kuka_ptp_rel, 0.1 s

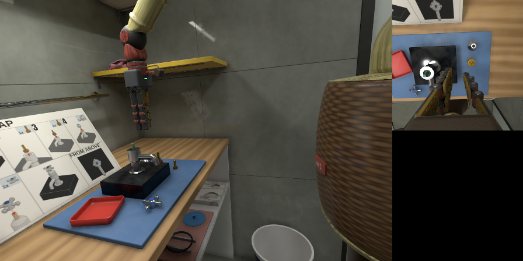R joints 14 38 23 72 0 45 -7, 707 -164 1020, 2 -1 -100, -11 -99 0, 25. Torso joints 378. Base. Camera 366 473 1131, 23 -95 -21, -97 -22 -9

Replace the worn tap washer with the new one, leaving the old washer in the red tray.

PTP_REL {A1 -1.83, A2 -0.10, A3 0.16, A4 0.16, A5 -0.04, A6 -0.22, A7 1.86}
